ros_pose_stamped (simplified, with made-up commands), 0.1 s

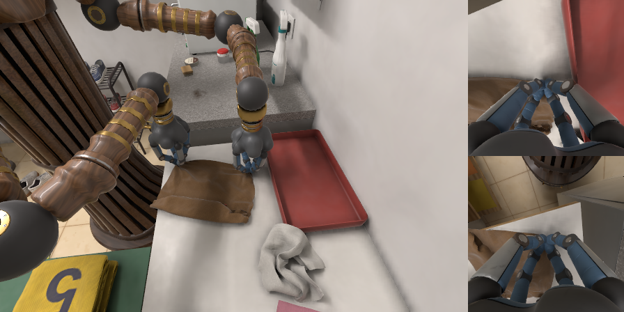R 443 -31 846, 0 -1 -100, 59 81 -1, 0, tips 0 -10 178, 11 2 179, -2 6 179, -12 -3 177. L 704 14 845, 0 0 -100, 59 81 0, 5, tips 0 9 180, 7 -3 180, 1 -15 177, -7 -3 180. Base. Camera 834 -444 1419, -26 62 -74, 94 33 -5
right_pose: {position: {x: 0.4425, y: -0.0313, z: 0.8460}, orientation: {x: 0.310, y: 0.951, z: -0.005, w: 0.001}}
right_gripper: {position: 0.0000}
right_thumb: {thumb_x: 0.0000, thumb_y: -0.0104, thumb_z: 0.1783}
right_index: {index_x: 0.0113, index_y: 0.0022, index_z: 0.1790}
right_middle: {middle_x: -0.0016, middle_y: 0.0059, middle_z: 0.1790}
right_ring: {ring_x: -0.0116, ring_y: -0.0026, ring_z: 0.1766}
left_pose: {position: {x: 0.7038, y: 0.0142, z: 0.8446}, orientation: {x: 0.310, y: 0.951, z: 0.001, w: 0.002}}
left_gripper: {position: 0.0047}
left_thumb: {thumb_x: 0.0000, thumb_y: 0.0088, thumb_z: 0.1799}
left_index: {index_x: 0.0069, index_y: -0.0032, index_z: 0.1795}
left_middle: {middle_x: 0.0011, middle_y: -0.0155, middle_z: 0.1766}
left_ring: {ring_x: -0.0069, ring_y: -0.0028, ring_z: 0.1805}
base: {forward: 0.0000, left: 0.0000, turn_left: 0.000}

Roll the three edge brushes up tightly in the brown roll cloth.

right_pose: {position: {x: 0.4419, y: -0.0328, z: 0.8564}, orientation: {x: 0.310, y: 0.951, z: 0.001, w: 0.002}}
right_thumb: {thumb_x: 0.0000, thumb_y: 0.0094, thumb_z: 0.1650}
right_index: {index_x: -0.0192, index_y: -0.0002, index_z: 0.1569}
right_middle: {middle_x: 0.0001, middle_y: -0.0234, middle_z: 0.1567}
right_ring: {ring_x: 0.0134, ring_y: 0.0000, ring_z: 0.1596}
left_pose: {position: {x: 0.7041, y: 0.0120, z: 0.8557}, orientation: {x: 0.314, y: 0.949, z: 0.002, w: -0.005}}
left_gripper: {position: 0.0000}
left_thumb: {thumb_x: 0.0000, thumb_y: -0.0143, thumb_z: 0.1639}
left_index: {index_x: -0.0239, index_y: 0.0004, index_z: 0.1565}
left_middle: {middle_x: -0.0004, middle_y: 0.0091, middle_z: 0.1601}
left_ring: {ring_x: 0.0249, ring_y: -0.0003, ring_z: 0.1571}
